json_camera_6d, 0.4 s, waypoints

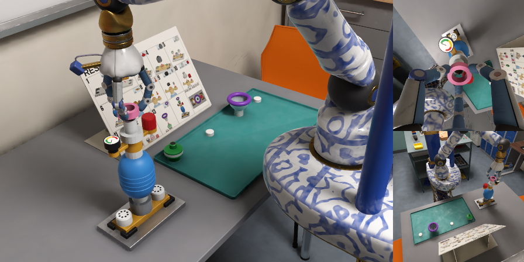R -150 -50 1005, 3 84 55, 13 -55 83, 40, tips 0 -25 146, 25 15 146, -25 15 146. Base. Camera 833, -3 -83 -55
{"arm": {"position": [-0.150, -0.050, 1.005], "rotation": [-0.991, -0.042, 0.125, 0.128, -0.548, 0.826], "gripper": 0.040, "thumb": [0.000, -0.025, 0.146], "index": [0.025, 0.015, 0.146], "middle": [-0.025, 0.015, 0.146]}, "base": [0.000, 0.000, 0.000]}

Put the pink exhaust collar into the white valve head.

{"arm": {"position": [-0.143, -0.045, 1.007], "rotation": [-0.984, -0.175, 0.040, 0.127, -0.517, 0.847], "gripper": 0.026, "thumb": [0.000, 0.002, 0.132], "index": [-0.010, -0.006, 0.123], "middle": [0.010, -0.007, 0.123]}, "base": [0.000, 0.000, -0.001]}
